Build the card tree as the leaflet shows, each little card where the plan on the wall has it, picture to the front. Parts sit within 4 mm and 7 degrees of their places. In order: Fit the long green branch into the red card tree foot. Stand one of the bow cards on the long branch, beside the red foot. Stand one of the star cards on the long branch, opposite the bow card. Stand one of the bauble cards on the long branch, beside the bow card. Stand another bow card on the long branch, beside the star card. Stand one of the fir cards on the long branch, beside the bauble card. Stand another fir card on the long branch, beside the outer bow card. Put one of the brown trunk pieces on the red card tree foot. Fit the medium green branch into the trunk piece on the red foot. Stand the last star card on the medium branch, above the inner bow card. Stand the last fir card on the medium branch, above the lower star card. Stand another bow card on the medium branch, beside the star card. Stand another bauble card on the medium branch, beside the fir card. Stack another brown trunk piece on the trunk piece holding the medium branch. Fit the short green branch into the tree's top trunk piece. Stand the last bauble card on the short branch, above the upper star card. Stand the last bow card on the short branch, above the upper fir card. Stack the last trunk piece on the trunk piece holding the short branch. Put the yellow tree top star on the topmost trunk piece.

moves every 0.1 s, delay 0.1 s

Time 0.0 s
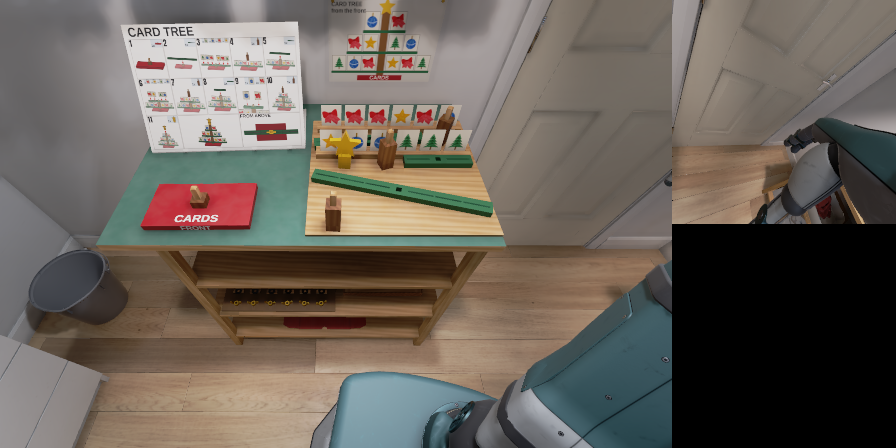C553 R657598362500600500573500568096t515488623i521606624m504606625e574538280 E512553

hold
R500499500
R500495500e500495500
R500489500e500489500
R500484500e500483500
R500480500e500480500
R500475500e500478500
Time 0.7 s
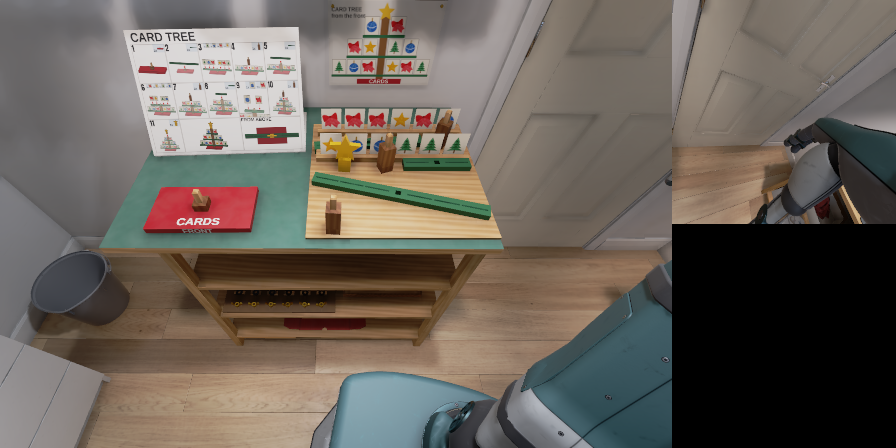C553 R657598362500600500573500568096t515488623i521606624m504606625e574537280 E512553

R500473500e500478500
R500475500e500478500
R500477500e500478500
R500478500e500478500
R500479500e500479500
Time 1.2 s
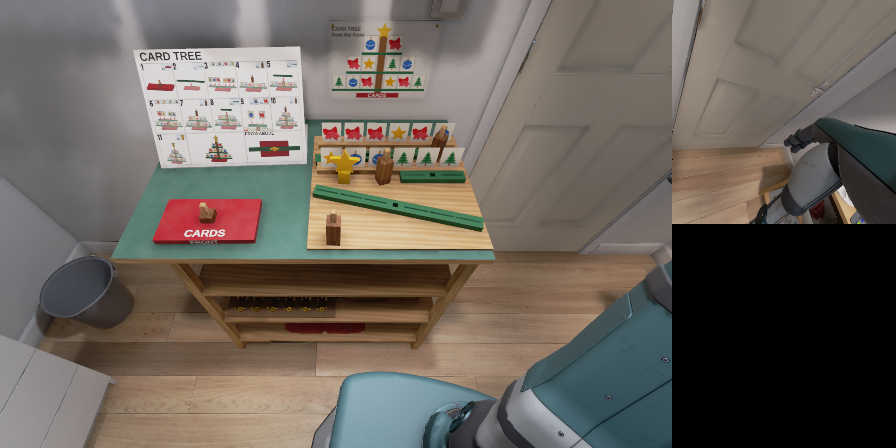C553 R657597362500600500573500568096t515488623i521606624m504606625e574538280 E512553

R500479500e500479500
R500480500e500479500
R500479500e500479500
R500480500e500479500
R500478500e500478500
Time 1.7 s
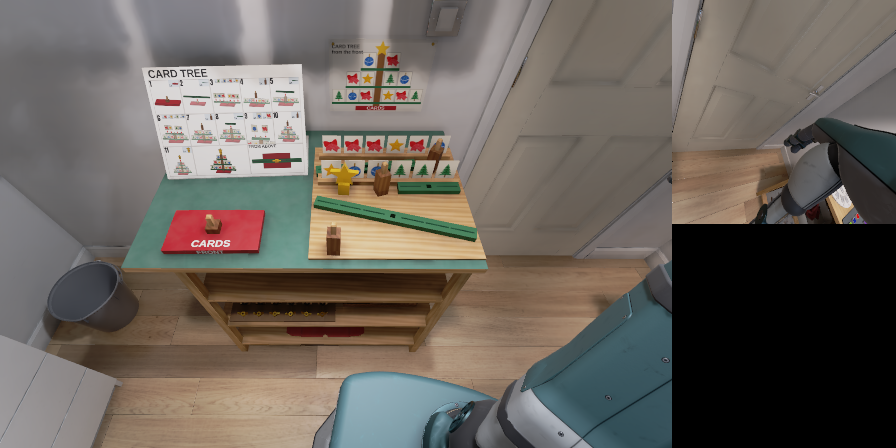C553 R657597362500600500573500568096t515488623i521606624m504606625e574538280 E512553

R500478500e500478500
R500478500e500478500
R500479500e500479500
R500480500e500479500
R500479500e500479500
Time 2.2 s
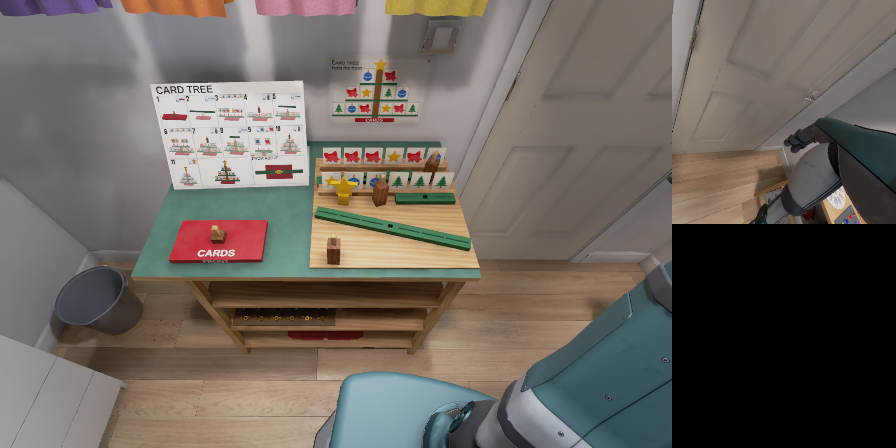C553 R657597362500600500573500568096t515488623i521606624m504606625e574538280 E512553

R500479500e500479500
R500479500e500479500
R500479500e500479500
R500481500e500479500
R500485500e500479500
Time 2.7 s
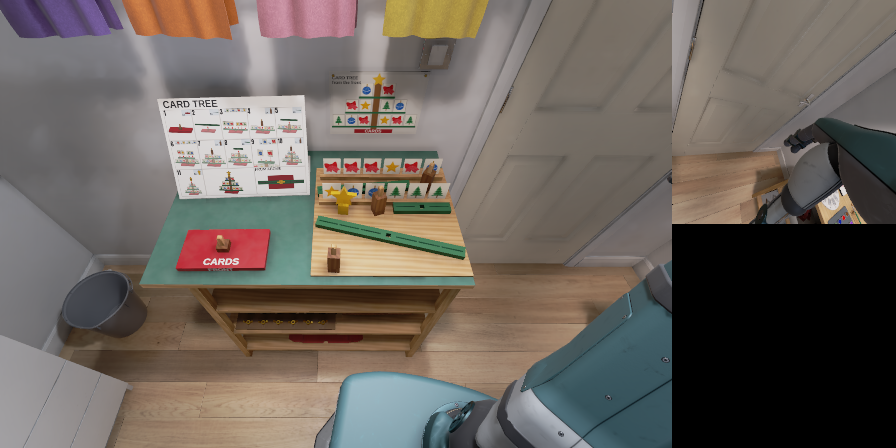C553 R657597362500600500573500568096t515488623i521606624m504606625e574538280 E512553

R500490500e500484500
R500495500
hold
hold
hold
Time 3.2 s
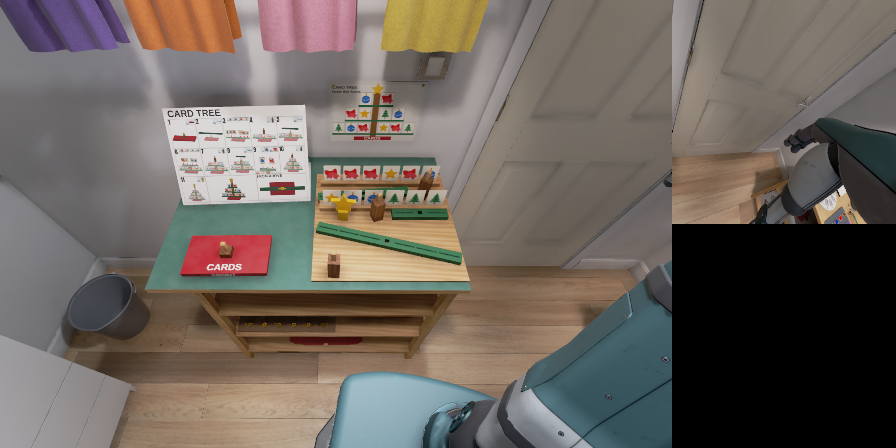C553 R657599362500600500573500568096t515488623i521606624m504606625e574538280 E512553

hold
B500500501
B501500505
B501500511
B502500518
B503500524
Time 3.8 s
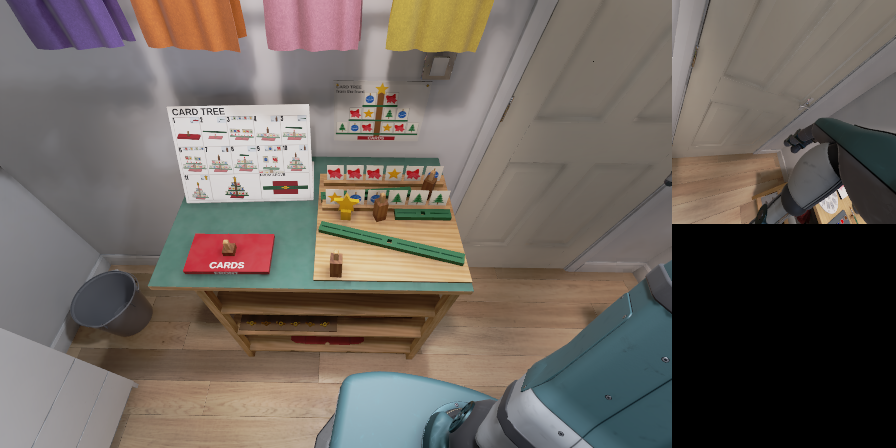C553 R657598362500600500573500568096t515488623i521606624m504606625e574538280 E512553

R499500500 B504500530
R499500501 B504500536
B505500542
B505500548
R500500501 B506500553
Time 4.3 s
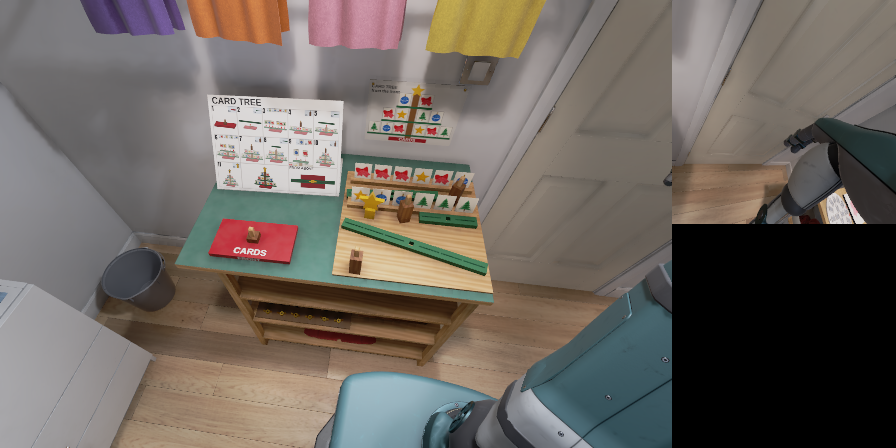C553 R657598363500600500573500568096t515488623i521606624m504606625e574538279 E512553

B507500558
B508500562
B508501567
B508501571
R499499500 B508501574
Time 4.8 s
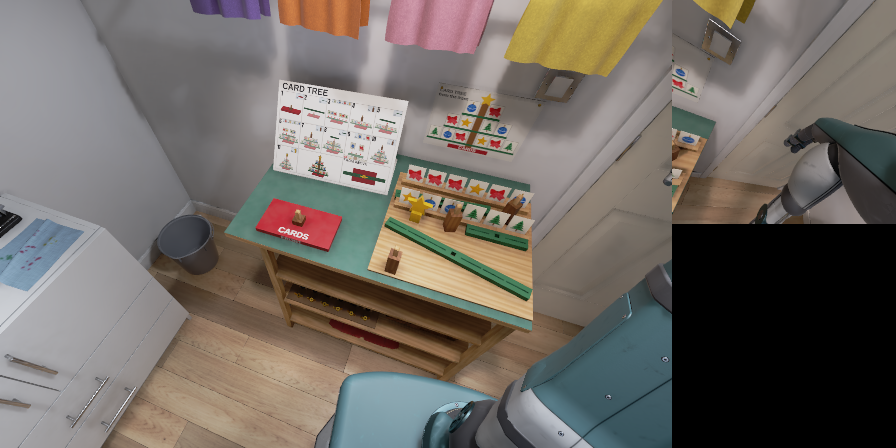C553 R657598363500600500573500568096t515488623i521606624m504606625e575538279 E512553

B509501577
B510501581
B510501583
B510501585
R499500500 B510501587
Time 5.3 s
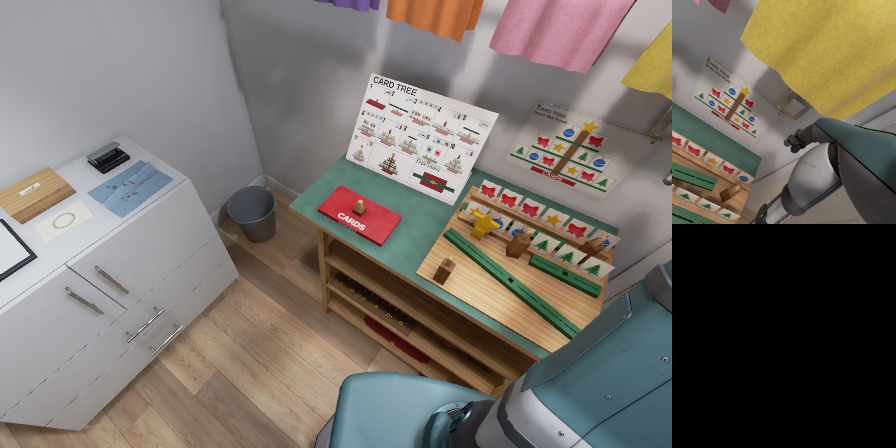C553 R657598363500600500573500568096t515488623i521606624m504606625e574538280 E512553

B510501588
B510501588
B511501589
B511501588
B510501588
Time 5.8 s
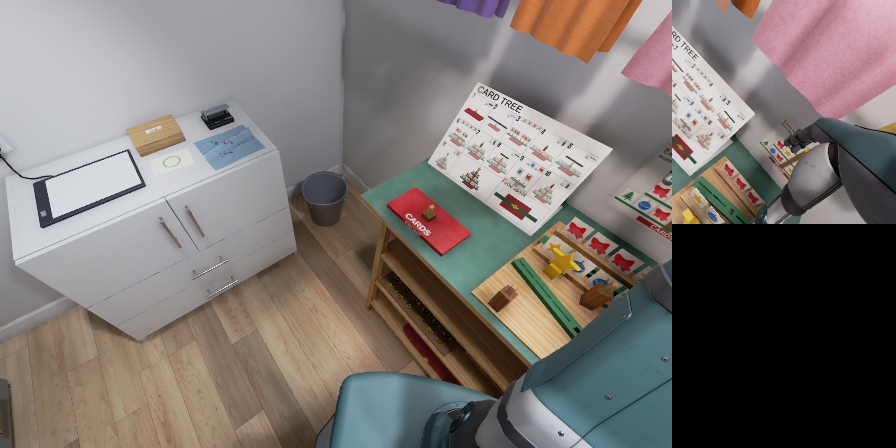C553 R657598363500600500573500568096t515488623i521606624m504606625e575538278 E512553

B510501586
B510501585
B510501583
B509501581
B509501578
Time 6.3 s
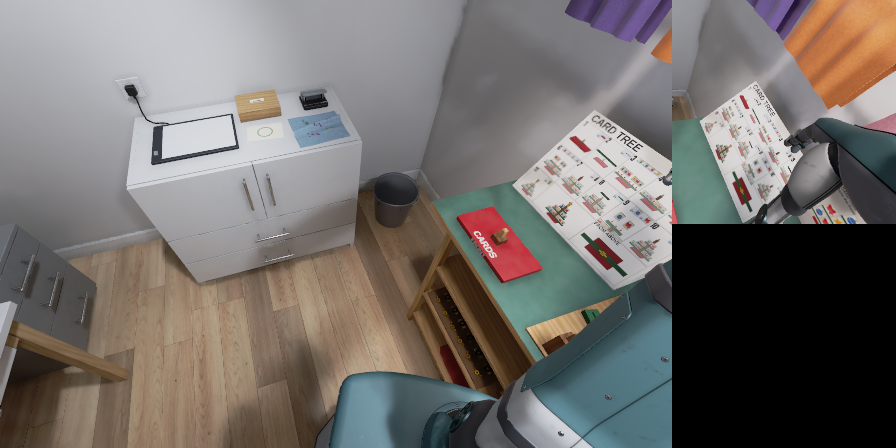C553 R657598363500600500573500568096t515488623i521606624m504606625e575538278 E512553

B509501575
R500500500 B508501571
B507501566
B507501562
B507501558
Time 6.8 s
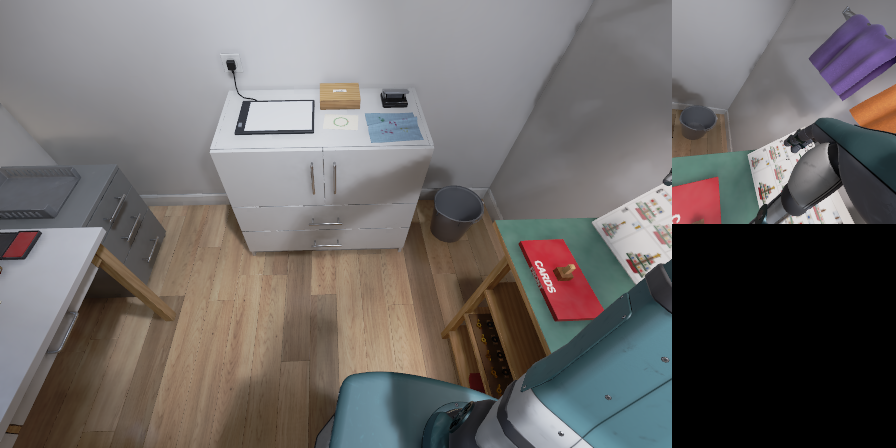C553 R657598363500600500573500568096t515488623i521606624m504606625e575538279 E512553

B506501553
R500500500 B505501548
B505501542
B504501537
R501500501 B504501530
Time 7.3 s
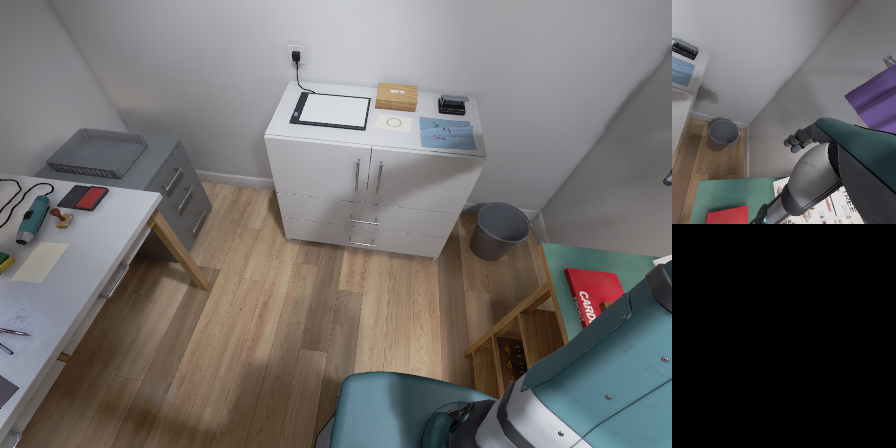C553 R657598363500600500573500568096t515488623i521606624m504606625e574538280 E512553

R501500500 B503501524
B502501518
R500500499 B501501511
B500501506
hold
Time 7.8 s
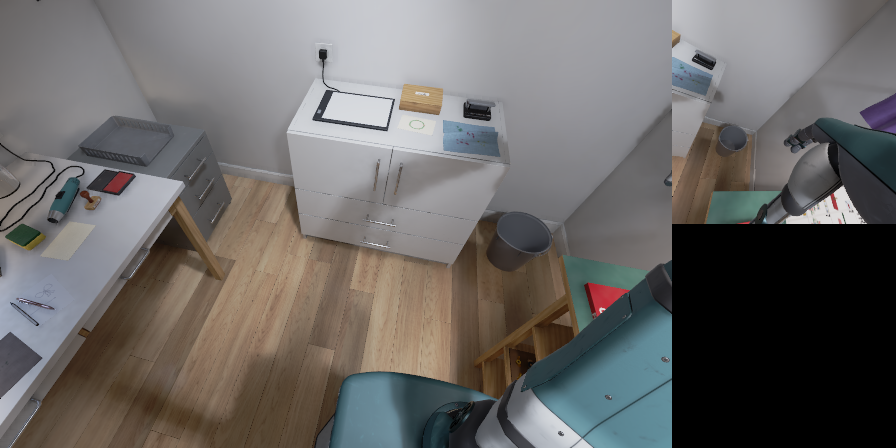C553 R657598362500600500573500568096t515488623i521606624m504606625e574538280 E512553

hold
R500500500
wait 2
B500500500
E490499
E469498
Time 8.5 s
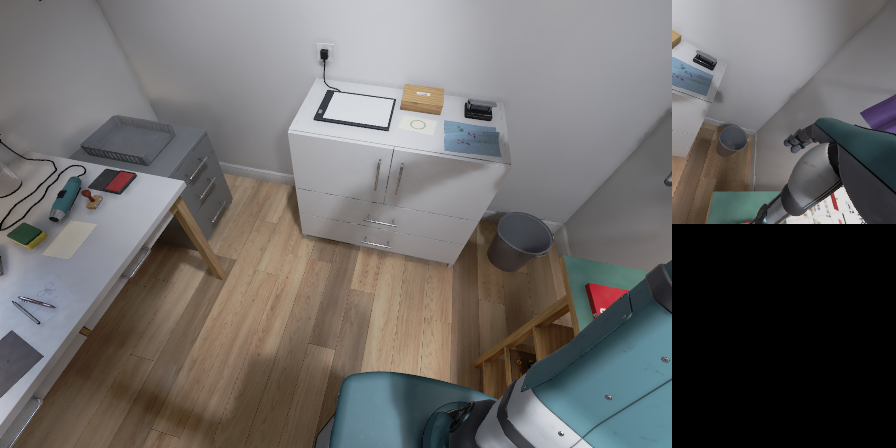C553 R657598362500600500573500568096t515488623i521606624m504606625e574538280 E512553

E440496
E408494
E380492
E357491
E342490
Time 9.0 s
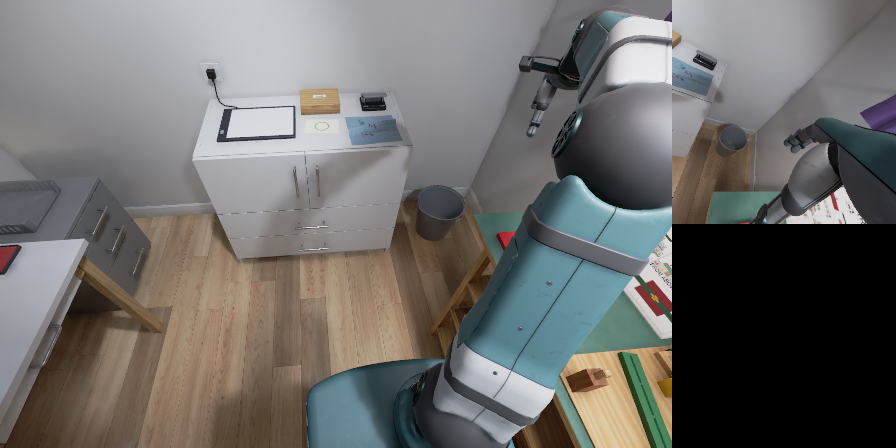C551 R594599414500600500541500591096t515488623i521606624m504606625e550538306 E489551

E334490
E335490
E345490
E363491
E387492
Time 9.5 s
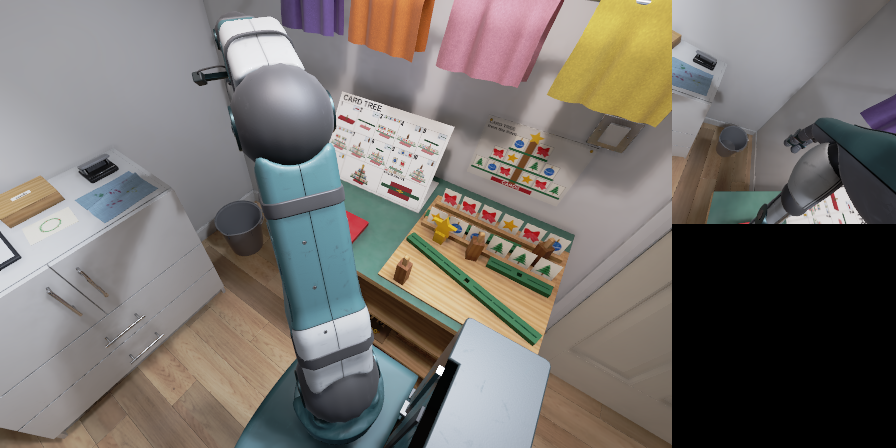C548 R425600425500600500458500591096t515488623i521606624m504606625e477539320 E441548

E418495
E451497
hold
hold
hold
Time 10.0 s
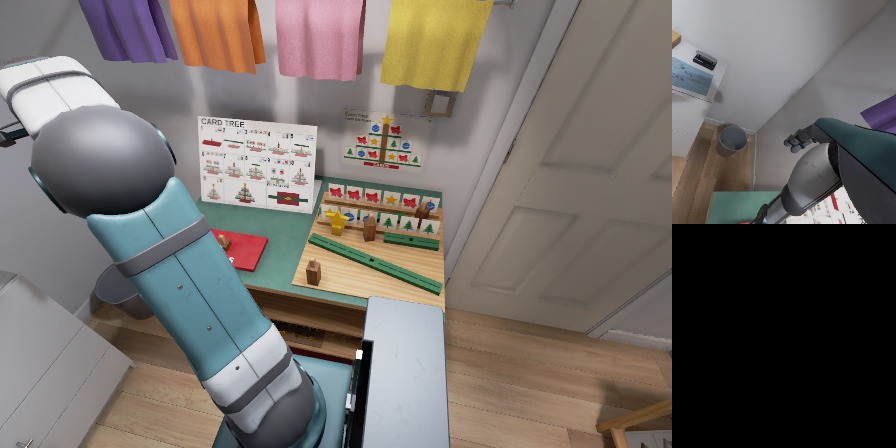C547 R362600388500600500429500570096t515488623i521606624m504606625e448540307 E420547

hold
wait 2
R514500504500503500500t500505501i500495501m500494500
R530501509500505500500t500512501i500488501m500488500
R544501512500508500500i500486501m500488500
R551501512500509500500t500513500i500489500m500488500
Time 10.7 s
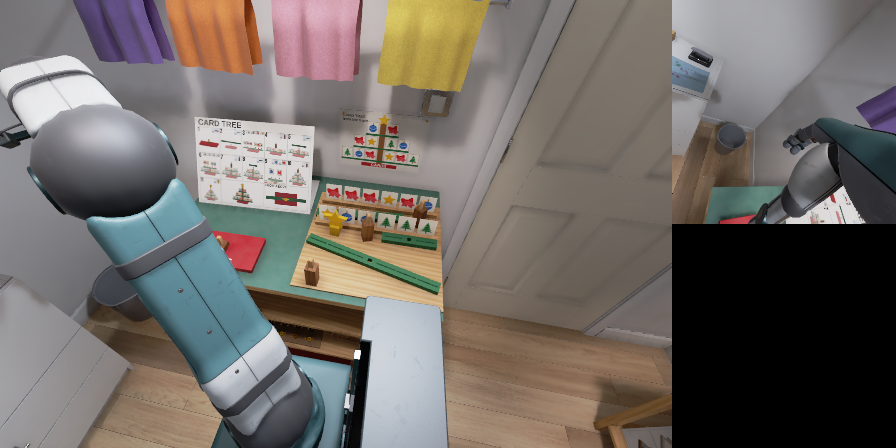C547 R367600389500600500431500573092t515493624i521599626m504600625e450538306 E420547

R555502511500510500500t500512500i500489500m500488500
R556502510500510500500t500512500i500489500m500488500
R557503509500510500500t500506500i500497500m500498500
R558505508500511500500t501518498i500490499m500495499
R558507506499511499500t500505500i500496500m500498500
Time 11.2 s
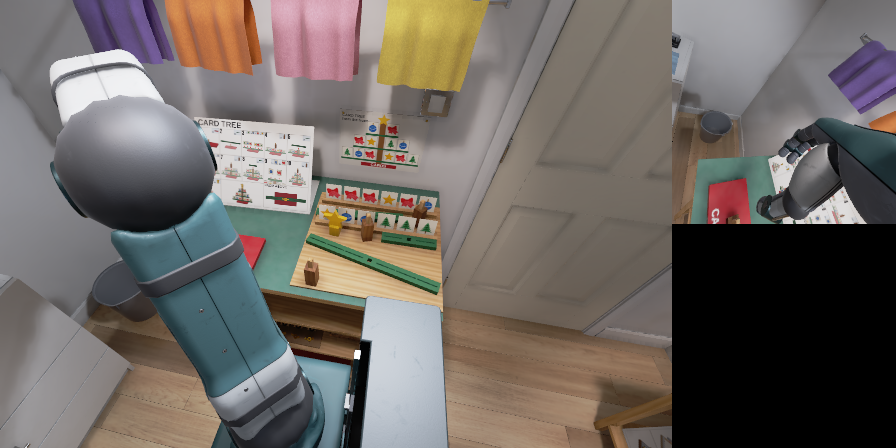C547 R394602393499600500445499584057t515511624i521582626m504583625e462533299 E420547

R559508505499511499500t501518497i500486498m500490499
R558510504500511499500t499493500i500503500m500499500
R558512502500512500500
R557515502500512500500t499489502
R557518502500512500500
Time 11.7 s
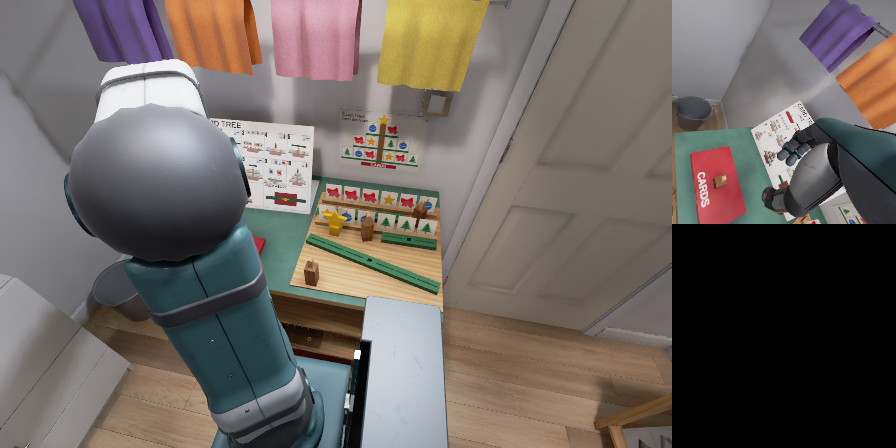C547 R423606395499600500463500593046t515518624i521578625m504579625e470531290 E420547

R556521501499512499500
R555523501499512500500
R554526501500512500500
R552529502500512500500
R551532502500512500500
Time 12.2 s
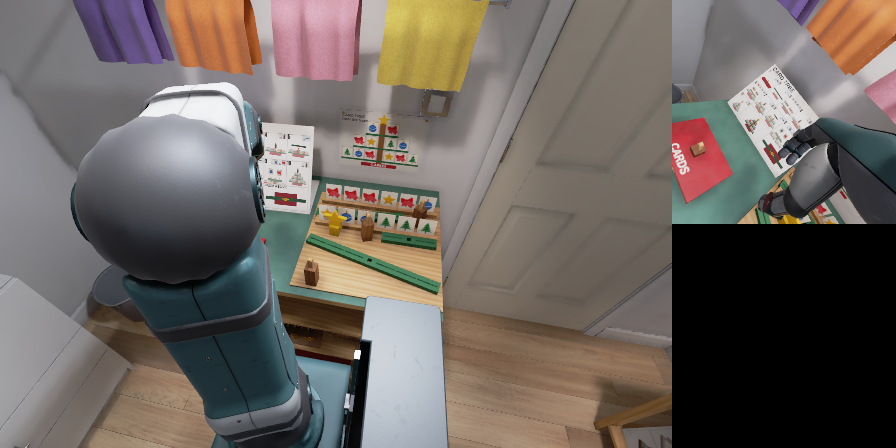C547 R450618395498600500485500599052t515513625i521580625m504581625e473531287 E420547

R550534502500512500500
R548535502500511500500
R547537503500511499500
R546539503500511499500
R545539503500510500500
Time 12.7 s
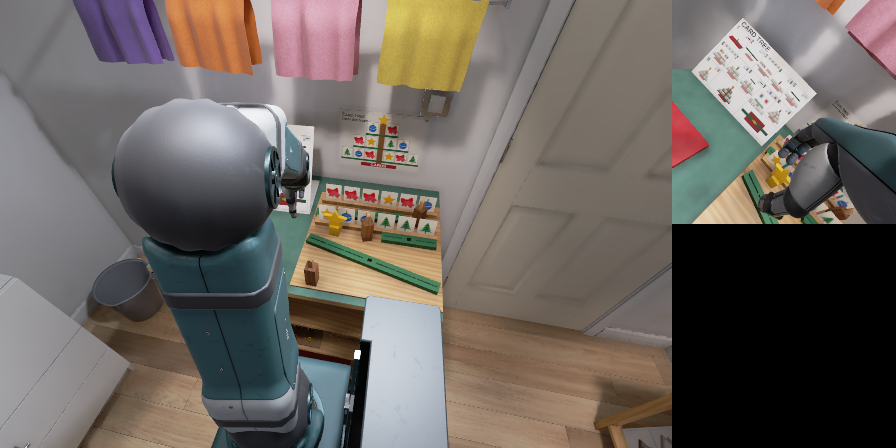C547 R471633396498600500504500600052t515513625i521580625m504581625e475532295 E420547

R544539502500510500500
R543540502501510500500
R543541501501510500500
R543542501500510499500
R543541500500509499500
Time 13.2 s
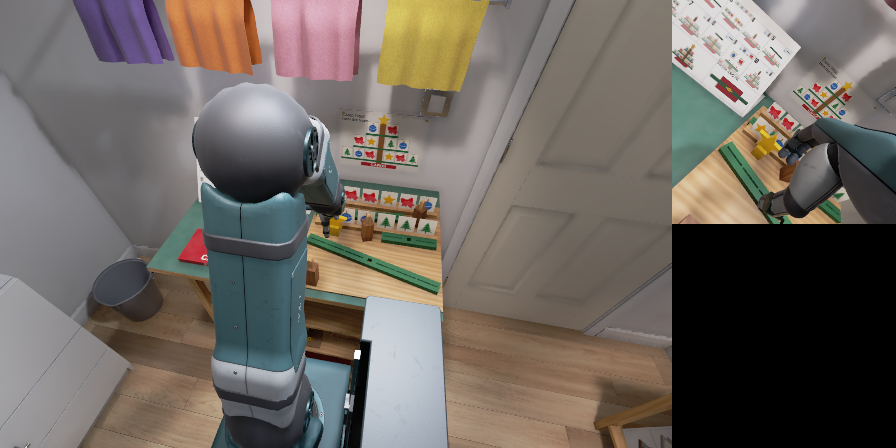C547 R495656397497600501524500597052t515513625i521580625m504581625e481537311 E420547

R543541500500509499500
R542541499501509500500
R540541497501509500500
R534534497500507500500
R526525497500505500500
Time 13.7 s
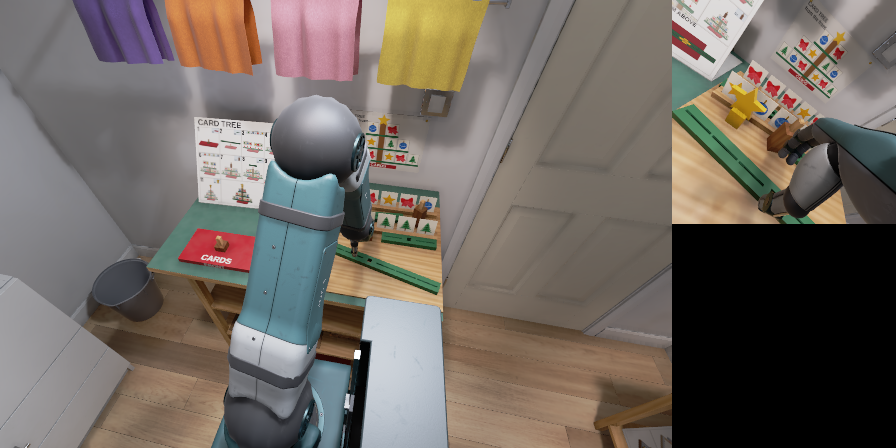C547 R515677396497600501540500592052t515513625i521580625m504581625e493547328 E420547

R515514498
R506505499501501499500
hold
hold
R503512500500501500500
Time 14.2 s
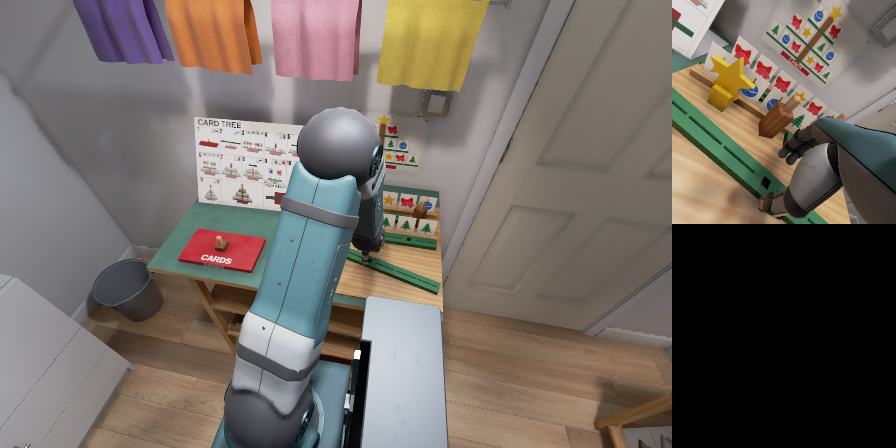C547 R522684396498600501544500590052t515513625i521580625m504581625e498552332 E420547

R504523500
R504526500500501501500
R502520500
R500511499500500500500
R500504500
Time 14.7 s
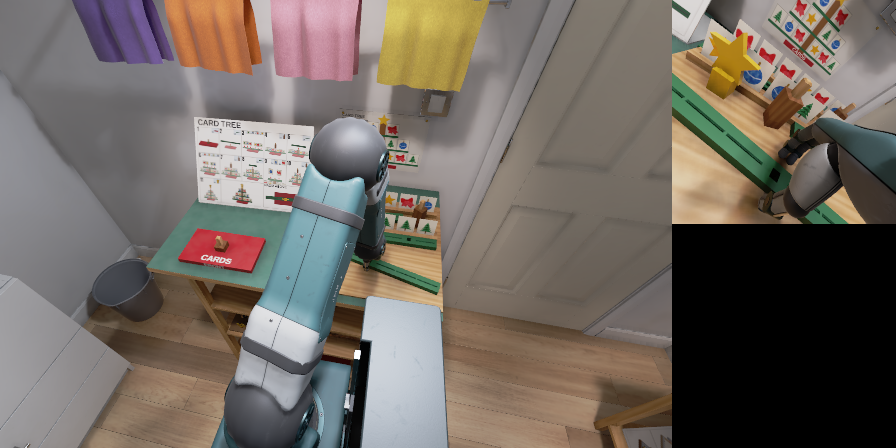C547 R523693396497600501546500589052t515513625i521580625m504581625e501559337 E420547

hold
hold
Rt501508499i500495500m500496500
hold
Ri500495500m500496500
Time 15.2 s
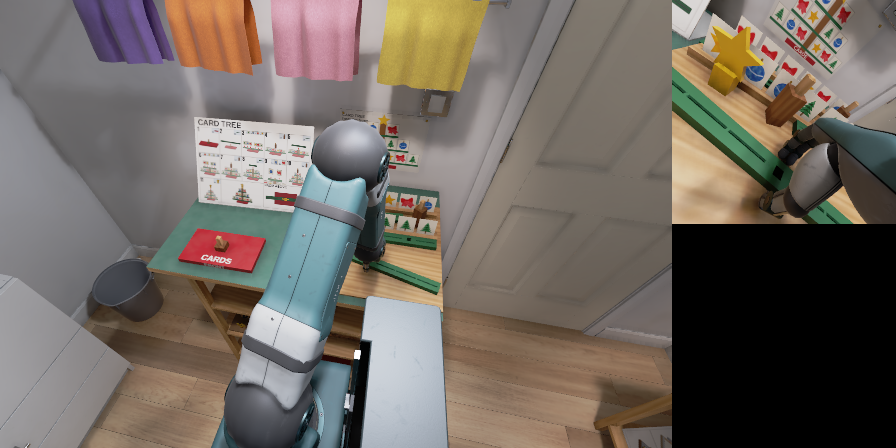C547 R523694396497600501545500589047t515517625i521578625m504579625e502559338 E420547

Rt500504500i500495500m500496500
Ri500496500m500496500
Rt499503500i500495500m500496500
Rt500498500i500496500m500496500
Rt500498500i500496500m500496500
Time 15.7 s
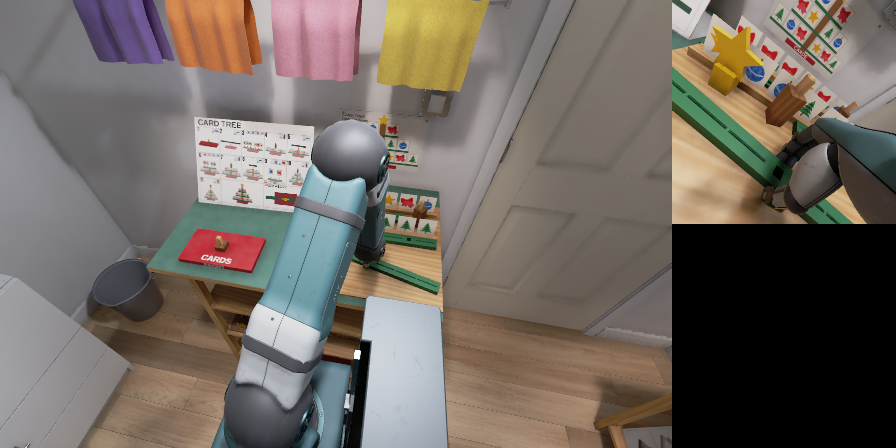C547 R523694396497600501545500589035t515522624i521571625m504573625e502559338 E420547

Ri500496500m500496500
Ri500498500m500496500
Ri500501500m500496500
Rm500496500
Rt500504500i500497500m499500500
Rt501512498i500492498m500498499
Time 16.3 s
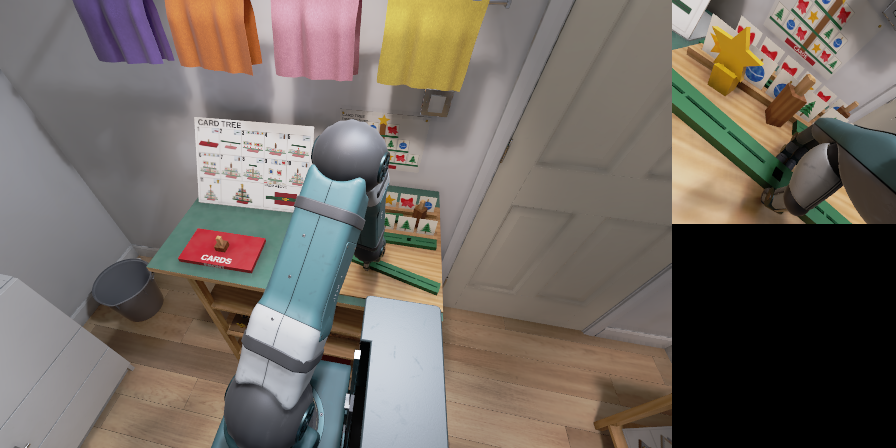C547 R523694396497600501545500589034t515519624i521569625m504567625e502559338 E420547

Rt501519496i500488497m500496498
Rt501520495i499488496m501494498
R499498500t501520495i499487496m500493498
R492490499500499500500
R482480499500497500500m500493498
R469473498500494500500
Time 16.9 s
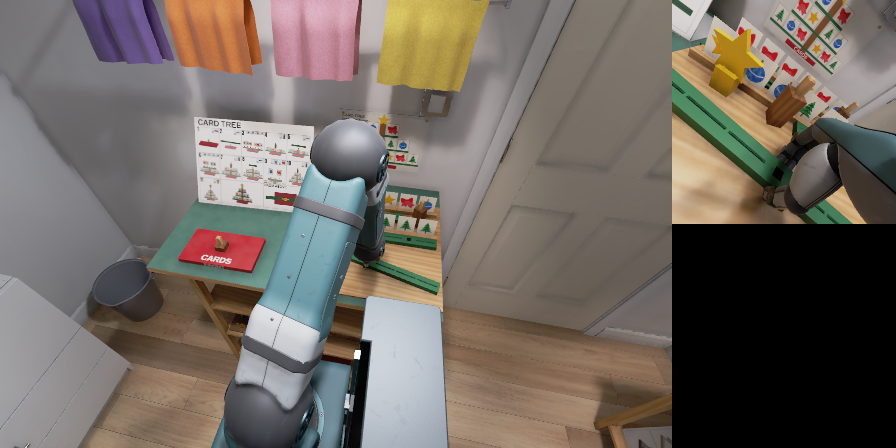C547 R522693396497600501545500589029t515522624i521566625m504567625e500558337 E420547

R458471497500491500500
R452472497500489500500
R451472498500489500500
R451473498499489500500
R452474498499489501500
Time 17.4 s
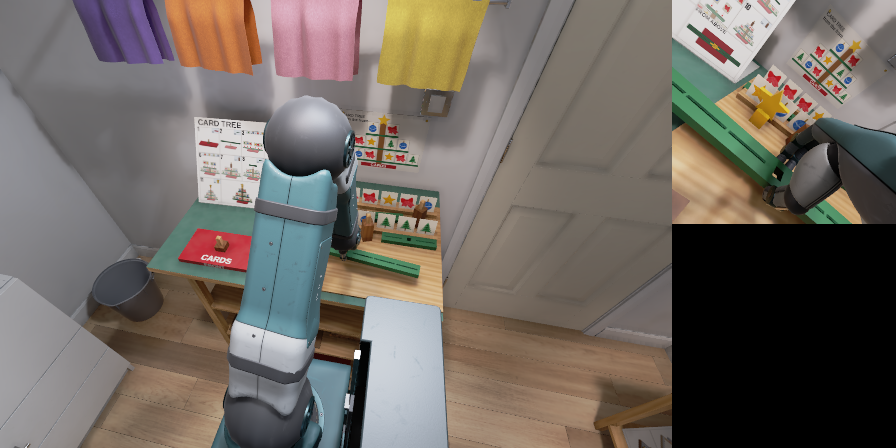C547 R502678394497600501530500595029t515522624i521566625m504566625e488547328 E420547

R458478498500491501500
R468483498500493500500
R482491499500496500500
R492497500
hold
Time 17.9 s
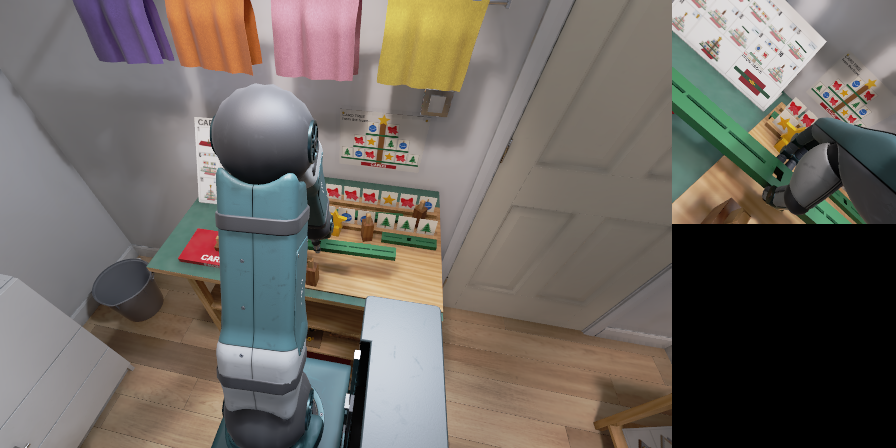C547 R485669393497600501516500599029t515522624i521566625m504566625e480540319 E420547

hold
hold
hold
B503500500
R500499500500500500500 B510500499
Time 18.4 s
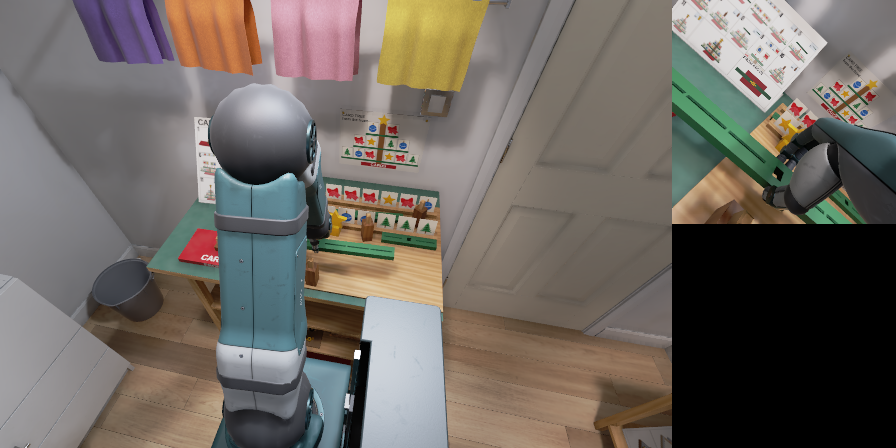C547 R484669393497600501516500599029t515522624i521566625m504566625e480540319 E420547

B522500498
B534500497
B544500496
B552500496
R500500500 B560500495
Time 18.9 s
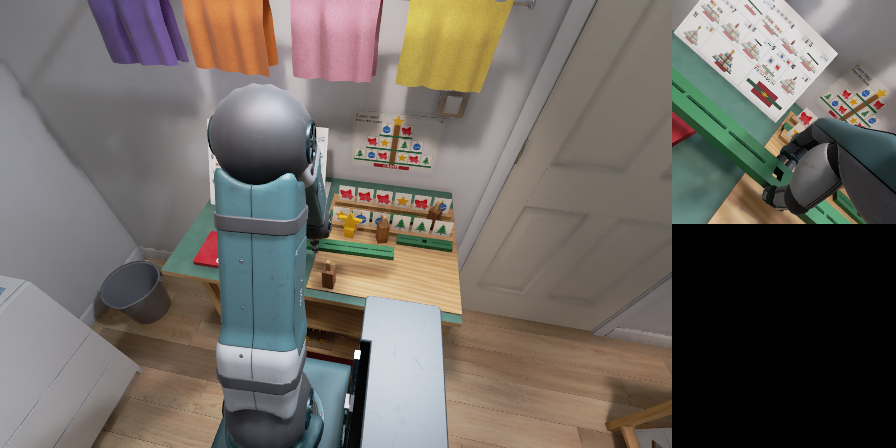C547 R484668393497600501516500599029t515522624i521566625m504566625e479540319 E420547

B565500495
B568499494
B569499494
B569500496
B564500498
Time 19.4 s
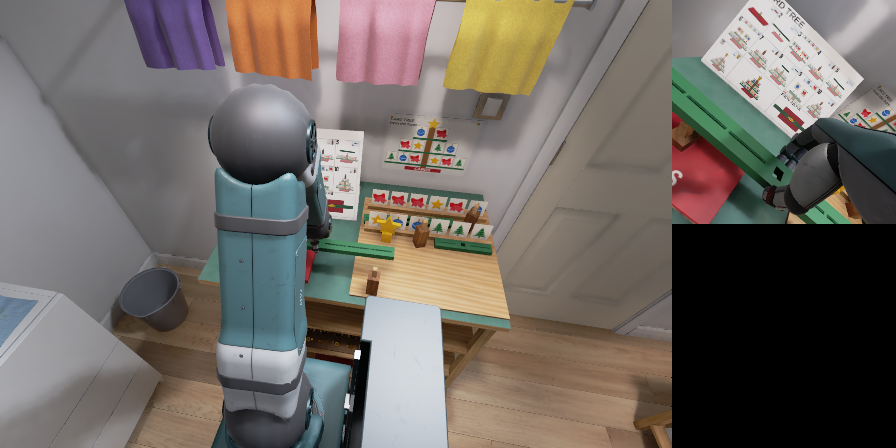C547 R484668393497600501516500599029t515522624i521566625m504566625e483540319 E420547

B558500496
B551500496
B543500497
B532500497
B520500498
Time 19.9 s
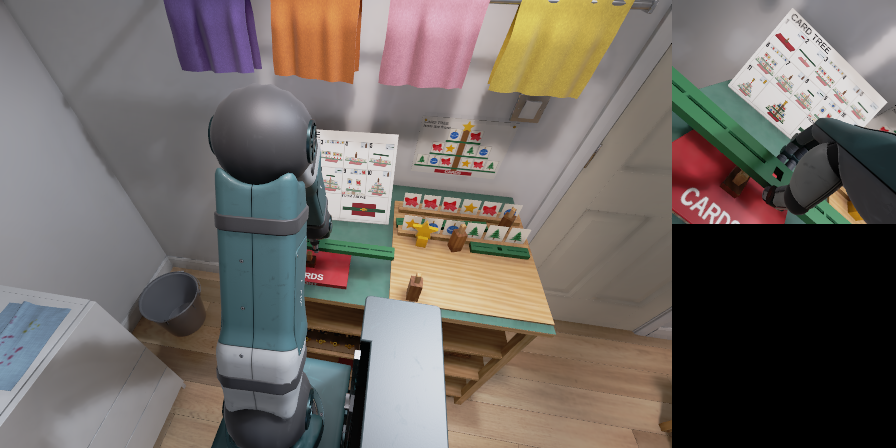C547 R485669393497600500516500599029t515522624i521566625m504566625e482540319 E420547

B509500499
hold
hold
hold
hold
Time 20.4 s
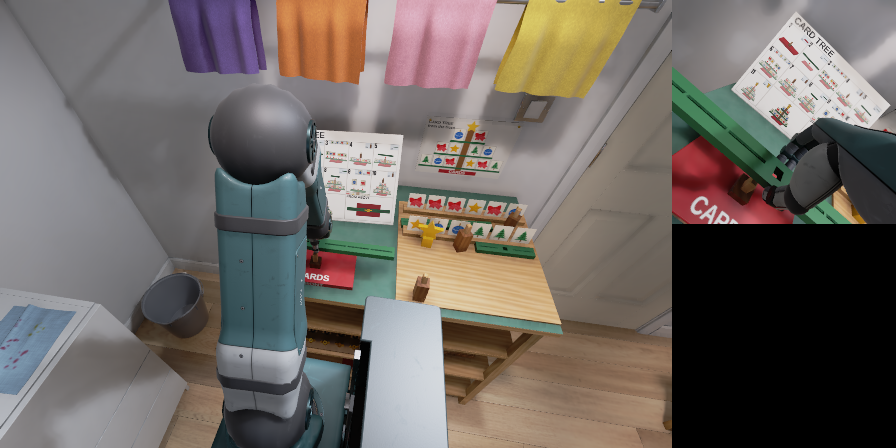C547 R484669393497600501516500599029t515522624i521566625m504566625e479540319 E420547

R498507501 B500500500
R496514503500499500500
R495516503
R497512502500499500500
R499508500
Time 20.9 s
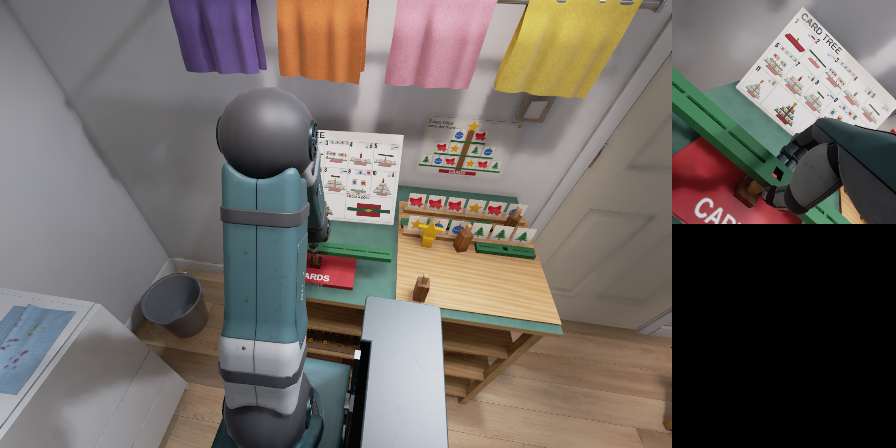C547 R483673394497600500515500599029t515522624i521566625m504566625e480543324 E420547

R499505500
hold
hold
hold
R500500500
R500501500
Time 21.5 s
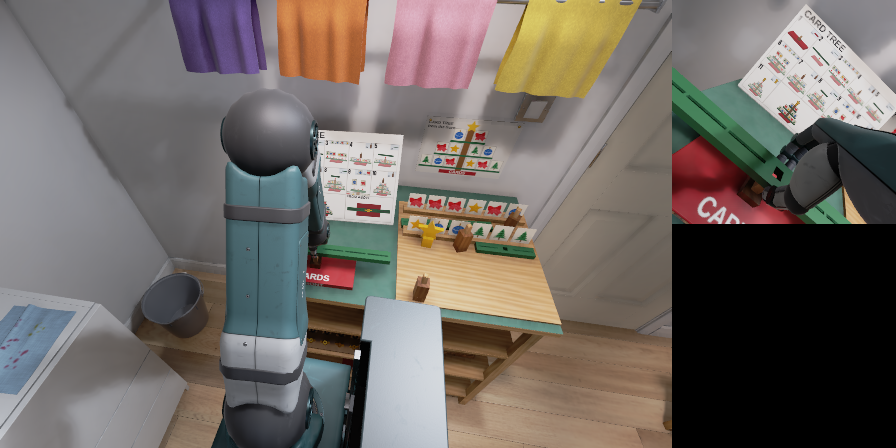C547 R482676394497600500515500599029t515522624i521566625m504566625e480544326 E420547

R500502500499500500500
R501504500
R500505500
R500505500
R500505500
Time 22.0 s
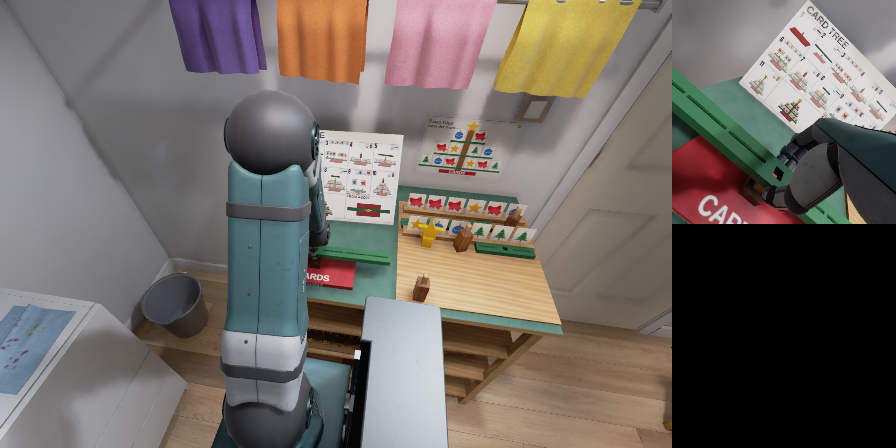C547 R483678394497600500515501599029t515522624i521566625m504566625e480545328 E420547

R500499500
hold
hold
hold
hold
hold
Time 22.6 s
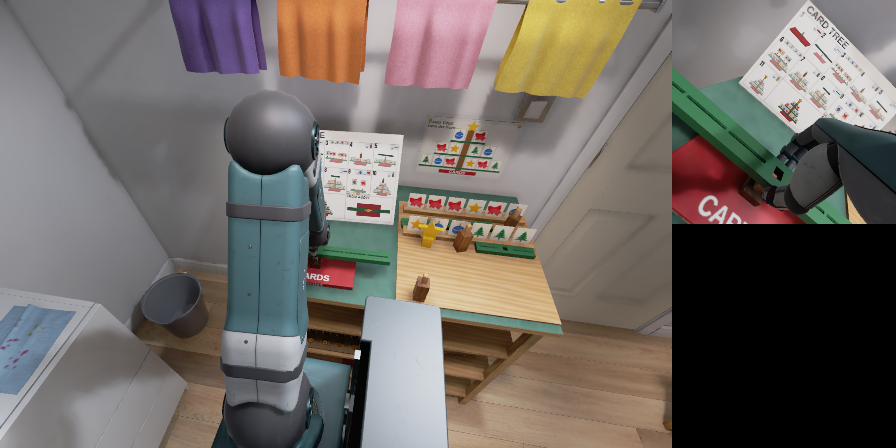C547 R483677394497600499515501599029t515522624i521566625m504566625e480545328 E420547

R500494500
R500489500
R500490499
hold
R500501500
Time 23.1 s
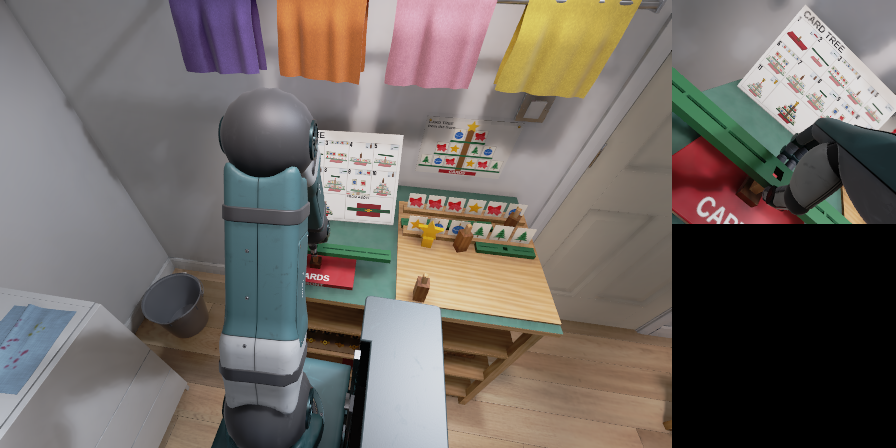C547 R483674394497600500515501599029t515522624i521566625m504566625e480544325 E420547

R500503501
hold
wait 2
R500500500
R500501500501500500500
R500503500
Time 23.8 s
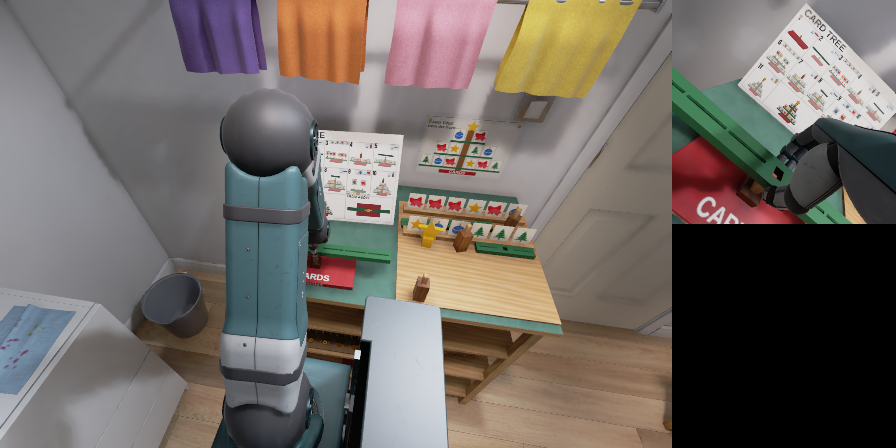C547 R483675394497600499515501599029t515522624i521566625m504566625e480544326 E420547

R499503499502500500500
R499504499
R500504499
R500505500
R500505500
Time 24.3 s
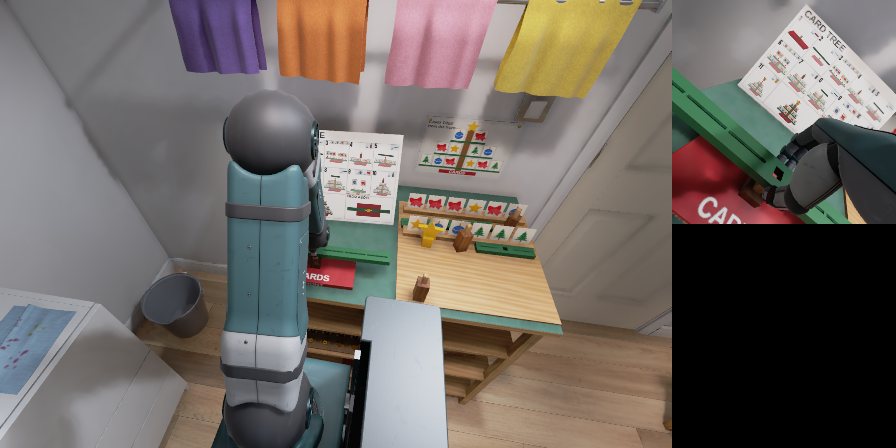C547 R482677394497600502515499599029t515522624i521566625m504566625e480545328 E420547

R500499500
R500499500
hold
hold
hold
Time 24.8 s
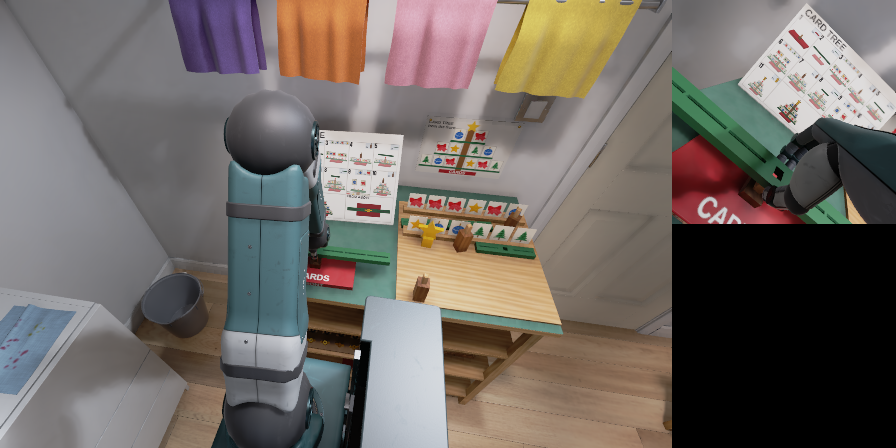C547 R483677394497600502515499599029t515522624i521566625m504566625e480545328 E420547

hold
R500499500
R500494500
R500490500
R500491500
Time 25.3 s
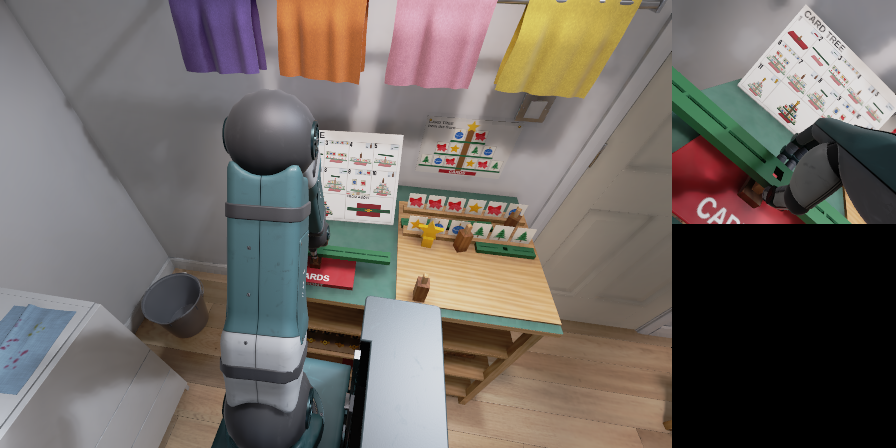C547 R483677394497600502515499599029t515522624i521566625m504566625e480545327 E420547

R500496500
R500501500
R500503500
hold
hold
